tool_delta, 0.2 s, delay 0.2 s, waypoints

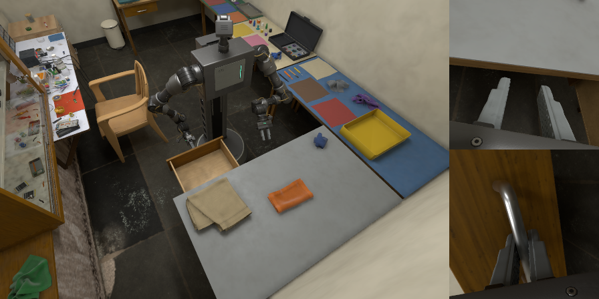R -220 1388 933, 46 37 -81, -18 93 32, 12. L 306 1222 933, 21 58 -79, -94 -9 -32, 34. Base. Camera 2038, 1 83 56, 100 -1 0

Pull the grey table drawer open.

R503506486499501500488 L500500499500501500500 B500500500
